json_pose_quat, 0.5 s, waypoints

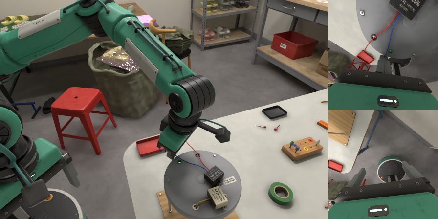R 574 70 239, 0 0 -100, 0 -100 0, 110. L 678 339 162, -24 1 -97, -5 -100 0, 0. Camera 870 20 607, -43 66 -62, 86 51 -5
{"right": {"position": [0.574, 0.070, 0.239], "rotation": [0.001, 1.000, 0.000, 0.000], "gripper": 0.110}, "left": {"position": [0.678, 0.339, 0.162], "rotation": [0.002, -0.992, 0.025, 0.122], "gripper": 0.000}}

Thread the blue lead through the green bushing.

{"right": {"rotation": [0.000, 1.000, 0.000, 0.000]}, "left": {"position": [0.681, 0.338, 0.174], "rotation": [0.016, -1.000, 0.027, 0.006]}}
